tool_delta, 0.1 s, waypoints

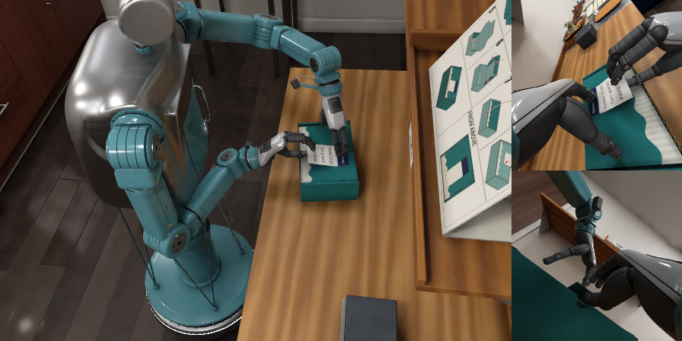R 50 1012 935, 94 34 -1, 34 -94 -4, 19, tips 15 28 124, 21 62 125, 4 62 125. L 118 1021 980, -2 99 11, -31 -11 94, 96, tips 16 12 123, 21 -106 124, 4 -106 126. Base. Camera 1977, -7 76 65, 100 10 0

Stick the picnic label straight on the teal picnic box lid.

R500500500500500500504t501496501i500501500m500500500 L499500507497501500500t500500500i500500500m499492500 B500500500
